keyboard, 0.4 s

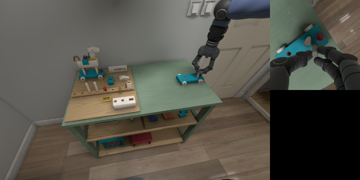R 438 486 637, 6 100 1, 86 -5 -50, 3, tips 0 -15 177, 15 13 179, -15 8 177. Camera 590, 0 73 68, 100 0 0

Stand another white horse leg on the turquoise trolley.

> z6 thumb 0 -7 2 index 0 10 2 middle 0 3 0
